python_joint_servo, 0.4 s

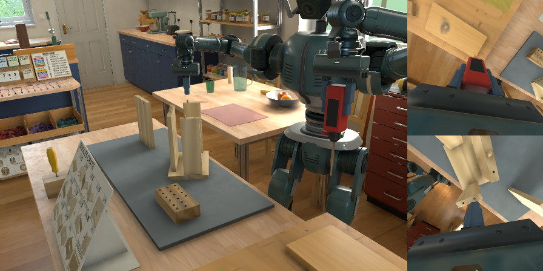R joints 91 123 -78 124 -82 99 -32, 201 -510 322, 4 1 -100, 55 -84 1, 0. L joints 123 46 -102 87 -75 99 38, 503 269 460, 14 4 -99, -4 -100 -4, 42. Torso joints 472. Base. Camera 1319 598 737, -69 -63 -37, -66 75 -5
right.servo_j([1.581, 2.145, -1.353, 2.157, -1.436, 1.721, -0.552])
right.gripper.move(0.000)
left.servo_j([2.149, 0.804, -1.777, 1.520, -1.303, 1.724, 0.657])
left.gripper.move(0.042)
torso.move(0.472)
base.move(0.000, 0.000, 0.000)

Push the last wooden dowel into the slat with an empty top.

right.servo_j([1.585, 2.151, -1.342, 2.153, -1.425, 1.728, -0.551])
left.servo_j([2.150, 0.803, -1.776, 1.520, -1.302, 1.726, 0.658])
left.gripper.move(0.032)
